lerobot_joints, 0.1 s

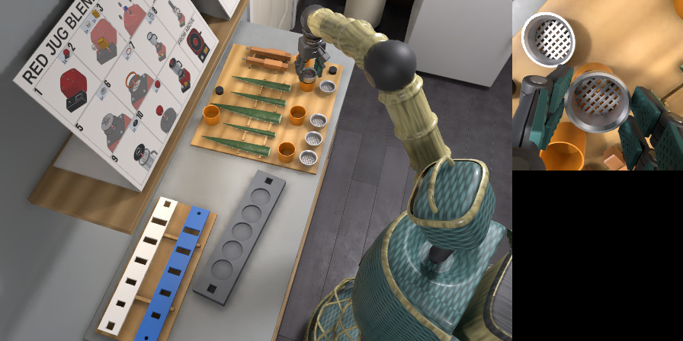R joints 149 -5 -32 99 23 -60 -1, 704 -446 957, -2 1 -100, 60 80 0, 56. Torso joints 433. Base. Camera 145 605 2223, 31 -41 -86, -80 -60 0
{"j1.pos": 149.1, "j2.pos": -5.4, "j3.pos": -31.7, "j4.pos": 98.9, "j5.pos": 23.0, "j6.pos": -59.6, "j7.pos": -1.3, "grip.pos": 50, "t1.pos": 433.5, "forward.pos": 0.0, "left.pos": 0.0, "turn_left.pos": 0.0}

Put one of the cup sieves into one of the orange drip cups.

{"j1.pos": 149.0, "j2.pos": -4.5, "j3.pos": -31.5, "j4.pos": 98.1, "j5.pos": 22.5, "j6.pos": -59.1, "j7.pos": -2.7, "grip.pos": 46, "t1.pos": 433.5, "forward.pos": 0.0, "left.pos": 0.0, "turn_left.pos": 0.0}
